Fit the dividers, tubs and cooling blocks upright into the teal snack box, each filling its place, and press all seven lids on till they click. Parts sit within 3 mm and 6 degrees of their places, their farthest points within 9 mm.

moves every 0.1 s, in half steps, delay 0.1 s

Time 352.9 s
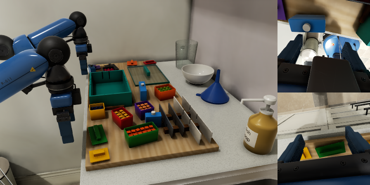C526 R452595383500600500477500597094e383559350 L436594504500600500523500403094e369554464

hold
R500494500 L500494500
R500480500e500482500 L500480500e500482500
R500466500e500464500 L500466500e500464500
R498460500e498456500 L498460500e498456500
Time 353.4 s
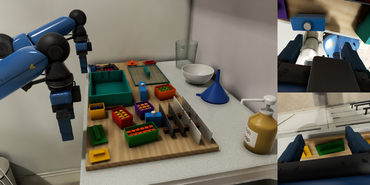C526 R452591383500600500477500597094e383558350 L436591504500600500523500403094e369553464

R498468500e498464500 L498468498e498464500
R498482500e498480500 L498482500e500480500
L500494500
hold
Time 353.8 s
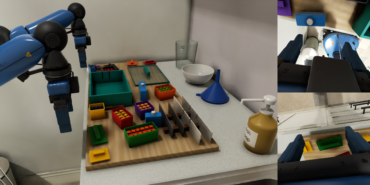C526 R451586383500600500477500597094e383550350 L435586504500600500523500403094e369545464

hold
hold
hold
B501501500
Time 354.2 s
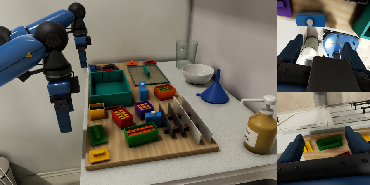C526 R452586383500600500477500597094e383551350 L436586504500600500523500403094e369545464

B505504499
B510507499
B515510499
B519513498
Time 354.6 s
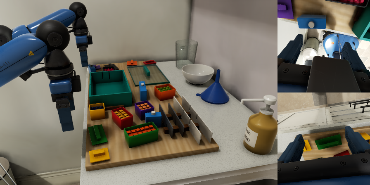C526 R453585385500600500477500597094e384551352 L438585506500600500523500403094e371545466

B522516497
B525518497
B528520498
B531521497
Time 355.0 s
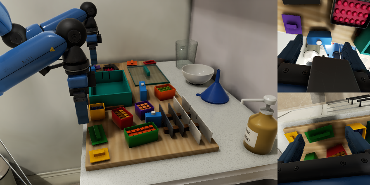C526 R462586394500600500478500598094e392551360 L448586515500600500522500402094e379545474

B532522497
B534524496
R502500500 B535525496
B535524496
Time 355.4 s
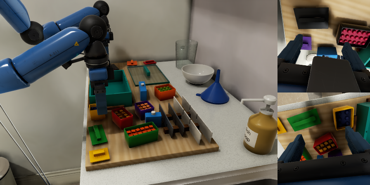C526 R474586405500600500479500598094e403551372 L461585527500600500521500402094e391545487

B533523497
B532523497
B530522497
B528520497
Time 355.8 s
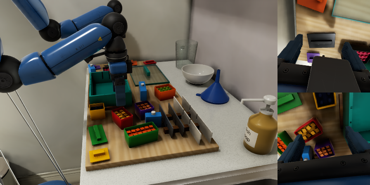C526 R487586418500600500480500598094e415551385 L474586539500600500520500402094e405545500

B526518497
B522515498
B518512498
B514510499
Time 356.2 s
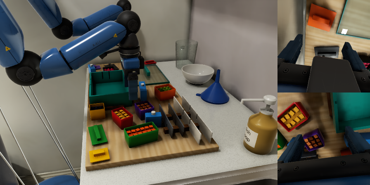C526 R496586426500600500481500598094e425551395 L485586548500600500519500402094e415545510

B510507499
B505504499
hold
hold
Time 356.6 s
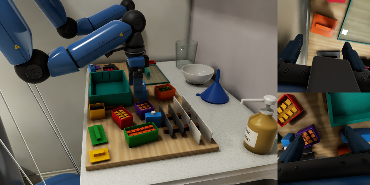C526 R499586429500600500481500598094e429551399 L488586551500600500519500402094e419545514

hold
hold
hold
hold
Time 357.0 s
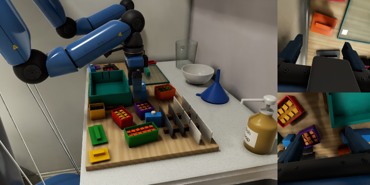C526 R498586429500600500481500598094e428551399 L487585550500600500519500402094e419545513

R506500498500494500460
R512500493500486500460
R527498482500470500460
R544498471500452500500
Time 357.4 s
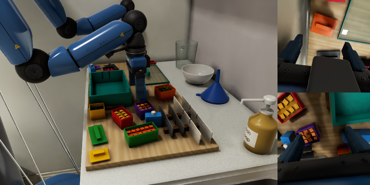C526 R501586428500600500473500596094e429550399 L488586551500600500519500402094e419545514

R558500467500438500460
R564500462500430500460
R566500462500428500460
R566500462500426500467
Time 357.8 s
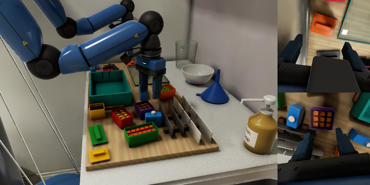C526 R514586420499600500432499573053e438547399 L488586551500600500519500402094e419545514

R566500460500426498500
R566502460500428498500
R564506462500428500500
R562506462500430500500
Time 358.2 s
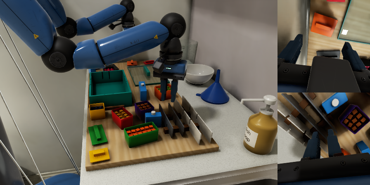C526 R528587412499600500403499526021e450542397 L488586551500600500519500402094e419545514

R554506469500440498500
R543504476500454498500
R525502485500470498500
R510500493500486498500
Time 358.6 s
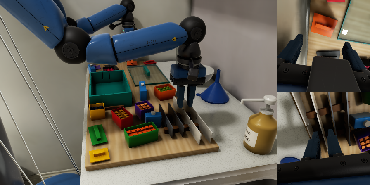C526 R539588405499600500401499485021e460535396 L488586551500600500519500402094e419545514

hold
R500498500500498500500
hold
hold
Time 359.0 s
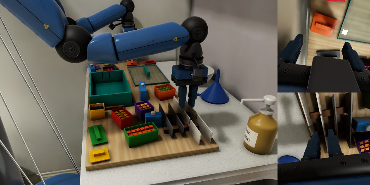C526 R540588405499600500402500480021e461534395 L488586551500600500519500402094e419545514

R498506500500502500500
R498512498
R498524498
R498532498
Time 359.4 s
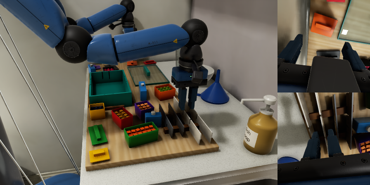C526 R540590405499600500402499481021e461535395 L488586551500600500519500402094e419545514

R500534500
R500528500
R500516500
R500508500
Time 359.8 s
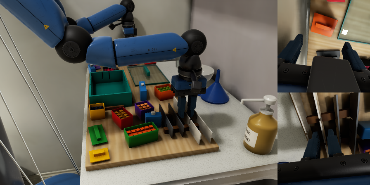C526 R540597404499600500402499481021e461535395 L488586551500600500519500402094e419545514

R500502500
hold
R500500500500500498479
hold
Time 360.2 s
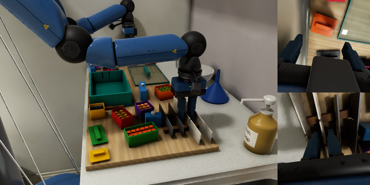C526 R540598404500600500402500481021e461535395 L488586551500600500519500402094e419545514

hold
hold
hold
hold
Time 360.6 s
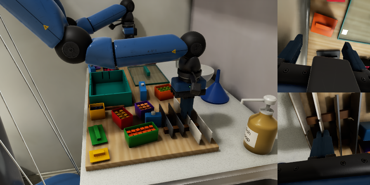C526 R540598404500600500402500481002e460535395 L488586551500600500519500402094e419545514

R500498500
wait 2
R500490500
R498476500500502500500
R496452502500504500500
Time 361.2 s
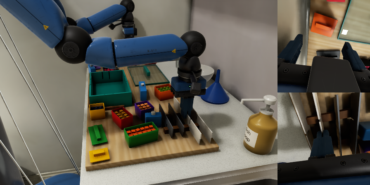C526 R540597404500600500402500481002e460535395 L488586551500600500519500402094e419545514

R492432506500508500500
R477428515500526500500
R461436526500546502500
R448458537500562502500
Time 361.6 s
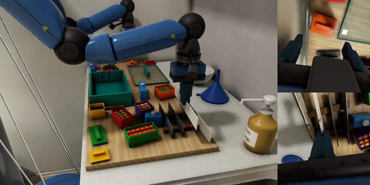C526 R538584406501600500400501491002e459536396 L488586551500600500519500402094e419545514

R438480546500572502500
R435494548500578500500
R434498546502578498500
R434500546504578496500
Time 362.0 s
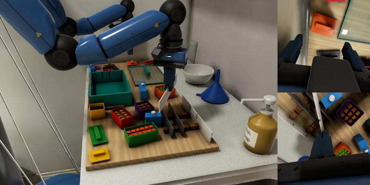C526 R525578415501600500409501542002e450542399 L488586551500600500519500402094e419545514

R434502546506578494500
R434502544508578494500
R434500544510578495500
R434500546510578497500
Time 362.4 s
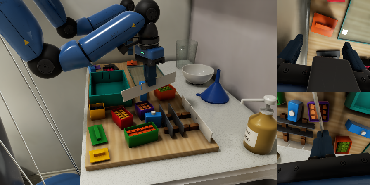C526 R511578425506600502449502586002e436548400 L488586551500600500519500402094e419545514

R434500546510578499500
R436500546510578501500
R436500544512578501500
R436500544512578503500
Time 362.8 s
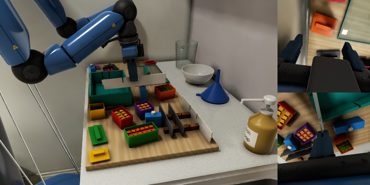C526 R496578436509599504506495600002e425551399 L488586551500600500519500402094e419545514

R436500546512578505500
R436502546510578505500
R436504546510578507500
R438506546511576509500
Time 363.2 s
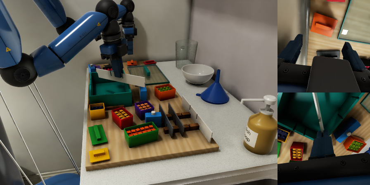C526 R482578446510599506561489579002e418553398 L488586551500600500519500402094e419545514

R440508543509574510500
R448508537507566510500
R458506530504554508500
R473504520502534506500
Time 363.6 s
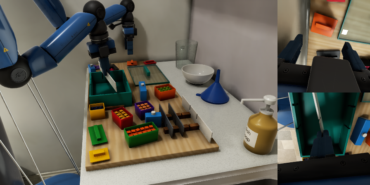C526 R469580455508599508593490535002e414553398 L488586551500600500519500402094e419545514

R486502509502518502500
R496500504
hold
hold
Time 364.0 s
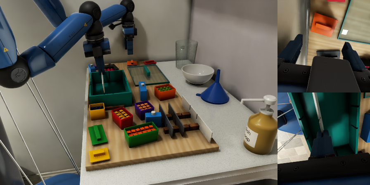C526 R465580458507599508598492518002e413554398 L488586551500600500519500402094e419545514

hold
R498502498500498502500
R498504498500498504500
R498506498500500506500
R500508500498500506500
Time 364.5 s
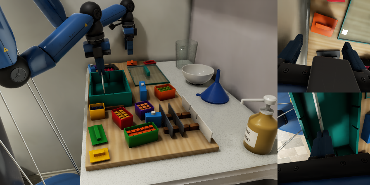C526 R465581458506600508598493519002e413554398 L488586551500600500519500402094e419545514

R500508500
R500508500498500502500
R500506498498500502500
R502504496
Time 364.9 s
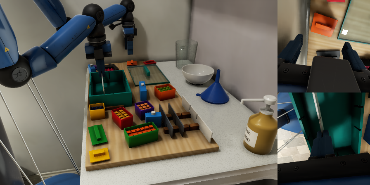C526 R465583458502600507598496519002e414553399 L488586551500600500519500402094e419545514

R500506498498500502500
R500510500496500502500
R500512500494500500500
R500514502492500500500
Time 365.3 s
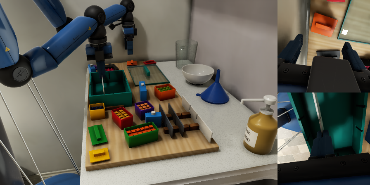C526 R465585458501600505598498519002e414553399 L488586551500600500519500402094e419545514

R500514502
R500512500496500502500
R498510500
R500506500498500500500
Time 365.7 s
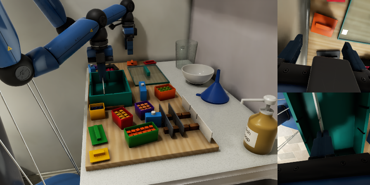C526 R465588458500600500598500519002e415553400 L488586551500600500519500402094e419545514

R502502500
R502502500
R504502502
hold
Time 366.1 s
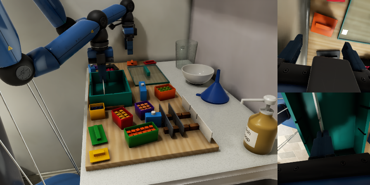C526 R466589458500600499598500519002e415553401 L488586551500600500519500402094e419545514

hold
R498500500
hold
R496500500
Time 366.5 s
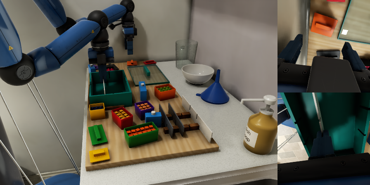C526 R466589458500600499598500519002e415553401 L488586551500600500519500402094e419545514

R498502500
R500504500
hold
hold
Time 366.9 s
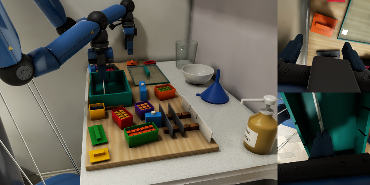C526 R466589458500600499598500519002e415553401 L488586551500600500519500402094e419545514

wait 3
R498500498
hold
hold
R500506500502500500500
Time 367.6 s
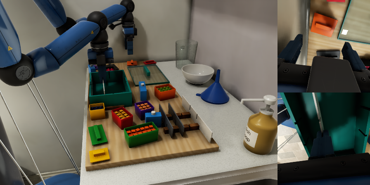C526 R466590458500600500598500519002e415553400 L488586551500600500519500402094e419545514

R500512500504500502500
R500512500
R500512498
hold
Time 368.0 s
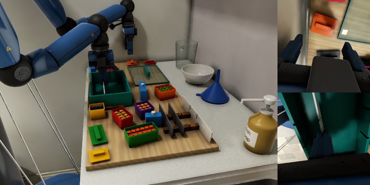C526 R466592458499600501598501519002e414553400 L488586551500600500519500402094e419545514

R500504496
R500506498
R500510498
R500514500
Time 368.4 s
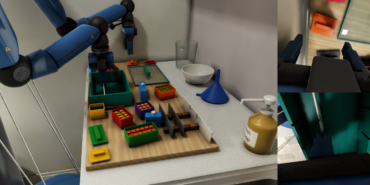C526 R466594458499600501598501519002e414553399 L488586551500600500519500402094e419545514

R500516502498500498500
R498514502
R498512502498500500500
hold
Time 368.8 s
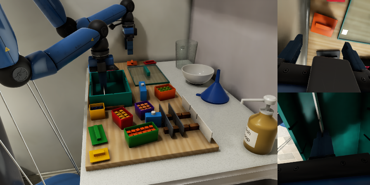C526 R466597458500600500598500519002e414553399 L488586551500600500519500402094e419545514

hold
hold
R500500500500500500512
hold
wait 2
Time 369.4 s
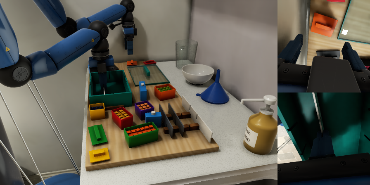C526 R466597458500600500598500519009e414553399 L488586551500600500519500402094e419545514

hold
hold
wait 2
R500490500
R500478500
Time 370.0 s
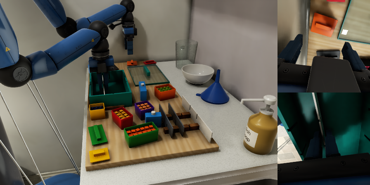C526 R465597458500600500598500519014e414553399 L488586551500600500519500402094e419545514

R500458500
R502444498500500500507
R513448489504500496500
R531462478506500494500
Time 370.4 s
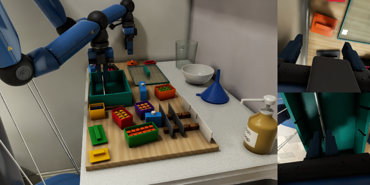C526 R466588458500600500598500519015e415553400 L488586551500600500519500402094e419545514

R560482461
R587494445
R603500438498500502500
R606500434496500502500
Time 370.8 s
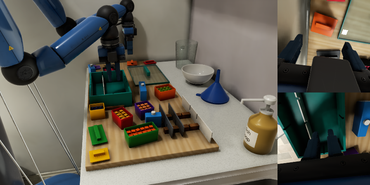C526 R481584448502600503598497519021e419552400 L487586551500600500519500402094e419545514

R608500432494500502500
R608500432496500502500
R606500432
R606500432
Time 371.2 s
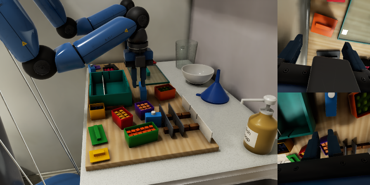C526 R505584433499600500598500519021e433549402 L488586551500600500519500402094e419545514

R608504432
R608506434
R606510434
R605512436
